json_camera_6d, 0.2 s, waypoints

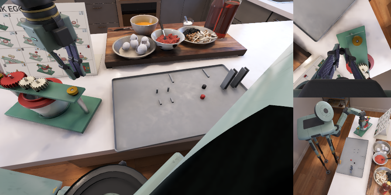R -222 -79 396, 0 64 77, -51 66 -54, 15. Base. Head -40 50. Camera 423, 0 -64 -77
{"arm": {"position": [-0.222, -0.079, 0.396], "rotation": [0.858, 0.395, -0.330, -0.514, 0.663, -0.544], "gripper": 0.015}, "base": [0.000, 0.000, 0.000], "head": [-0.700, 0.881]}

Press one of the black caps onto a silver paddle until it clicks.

{"arm": {"position": [-0.277, -0.082, 0.381], "rotation": [0.858, 0.398, -0.325, -0.514, 0.662, -0.546], "gripper": 0.000}, "base": [0.000, 0.000, 0.000], "head": [-0.699, 0.881]}
